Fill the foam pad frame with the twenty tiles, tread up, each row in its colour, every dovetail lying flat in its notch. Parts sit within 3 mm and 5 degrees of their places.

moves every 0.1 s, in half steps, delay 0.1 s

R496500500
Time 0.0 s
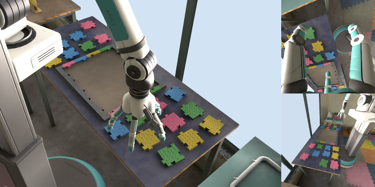C544 R503676389501600499415501553158t500410647i585472647m553573647r447573647l415472647e447528404

R497506496
R497516496e520520527
R497530496e519536528
R497542496e519548528
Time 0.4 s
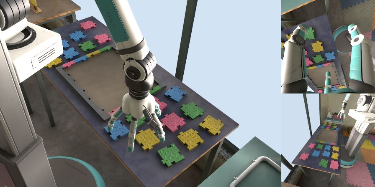C544 R503678390501600499415501553158t500410647i585472647m553573647r447573647l415472647e447529404

R497552496e524554527
R497556496e525554525
R497552496e524552527
R497544496e519548528
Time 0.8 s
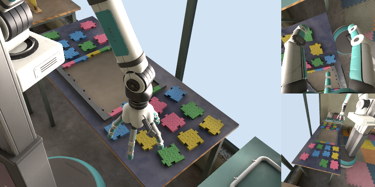C544 R502689389500600499415501553158t500410647i585472647m553573647r447573647l415472647e448539404

R496542498e516546529
R496544498e519548528
R499542497e519548528
R499542497e517546528
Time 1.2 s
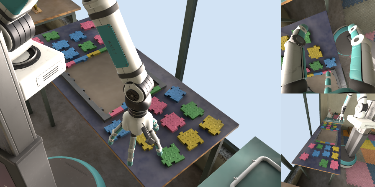C544 R502698389500600499415501553158t500410647i585472647m553573647r447573647l415472647e448548404

R497542496e517546528
R496542498e518546526
R497538496e514544528
R497526496e509536530
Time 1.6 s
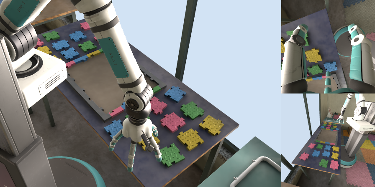C544 R502707390500600499415501553158t500410647i585472647m553573647r447573647l415472647e448557404

hold
R496502498
hold
hold
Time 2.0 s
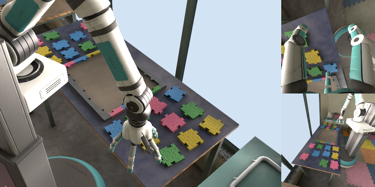C544 R502709389501600499415501553158t500410647i585472647m553573647r447573647l415472647e447561405

hold
B500499500
B501491500
B502476500
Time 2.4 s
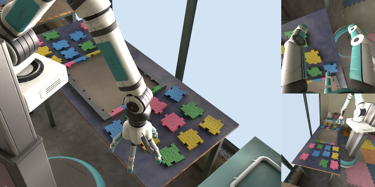C544 R503709389501600499415501553158t500410647i585472647m553573647r447573647l415472647e447561405

B503461500
B504454499
B504456499
B503466500
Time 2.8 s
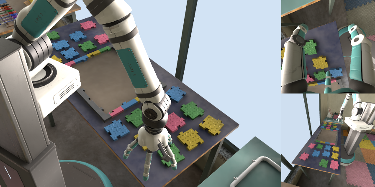C544 R518709382500600499415501553158t500410647i585472647m553573647r447573647l415472647e460561399

B501482500
hold
hold
hold
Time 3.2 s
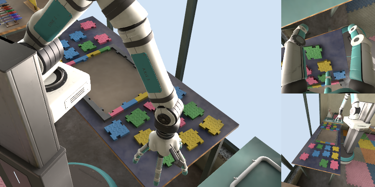C544 R523709379500600499415501553158t500410647i585472647m553573647r447573647l415472647e468560395

hold
hold
hold
hold
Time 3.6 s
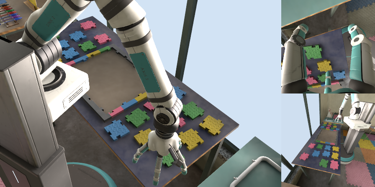C544 R524709379500600499415501553158t500410647i585472647m553573647r447573647l415472647e468561395

hold
R496500498i501500500l499500500
R496500498i506498497l494498497
Ri514496493l486496493
Ri517494490l483494490
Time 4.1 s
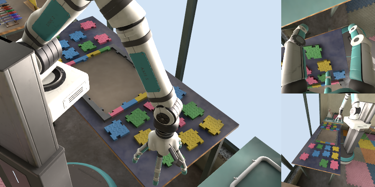C544 R523709379501600499415501553158t500410647i587472646m553573647r447573647l413472646e468561395

Ri520494487l480494487
hold
Ri510497492l490497492
hold
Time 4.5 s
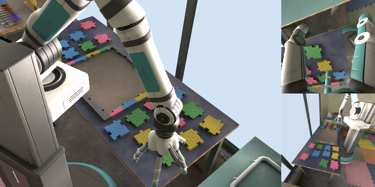C544 R523709379500600499415501553158t500410647i606466635m553573647r447573647l394466635e468561395

hold
R498502499t500502500m499498500r501498500
R500504500500502500500t500506500m497495500r503495500
R502508505500506500500t500509500m495493500r505493500
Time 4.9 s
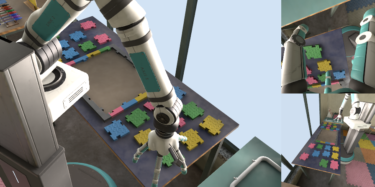C544 R524709379500600499415501553158t500411647i613464629m552571647r448571647l387464629e468561395

R506512510501508498500t500510500m494492500r506492500
R508516514501510498500t500510500m494492500r506492500
R509516516500514500500t500507500m494492500r506492500
R510518519502514501500t500505500m494491500r506491500
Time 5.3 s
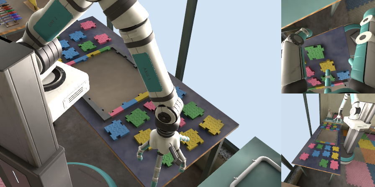C544 R525711382501600499419502559136t500424647i613464629m545561647r455561647l387464629e470562396

R510518519502514501500t500505500m493491500r507491500
R510518519500514500500t500506500m493491500r507491500
R510516519501514498500t500507500m493491500r507491500
R510518519503514499500t500508500m498497500r502497500
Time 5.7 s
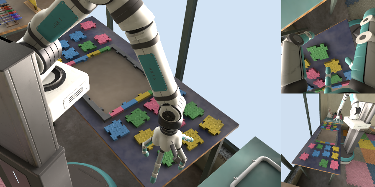C544 R528715387500600498426501567114t500431647i613464629m537551647r463551647l387464629e474564397

R511518517503514499500t500508500m498497500r502497500
R511518517500514500500t500508500
R510518519500514500500t500498500i499500501m498497500r502497500l501500501
R510518519502514501500t500497500i500500499m499499500r501499500l500500499
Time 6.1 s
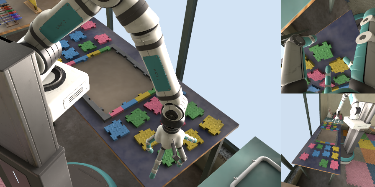C544 R531719392500600499434501575101t500441647i613464629m534547647r466547647l387464629e477567399

R510518519503514499500t500500499
R510518519501514498500t500504500
R510516519500514500500t500505500i502499498l498499498
R511516517502514501500t500502500m499498500r501498500
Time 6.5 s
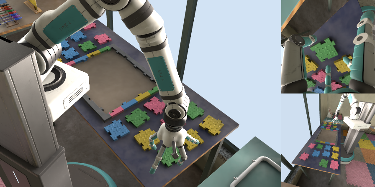C544 R534722396501600499442501582100t500440647i609465632m533546647r467546647l391465632e481569401

R507516516503512499500t500501500i502499498l498499498
R505512512503510499500t500501500i504499496m500500499r500500499l496499496
R503508506500506500500m501501500r499501500
R501506503500502500500m501501500r499501500
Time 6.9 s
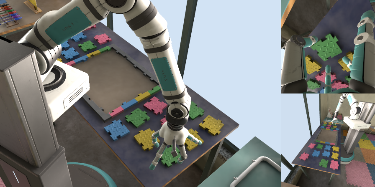C544 R536725400500600500450500586097t500442647i610464632m533545647r467545647l390464632e483572403

hold
R499504497
R497504496
R497504496
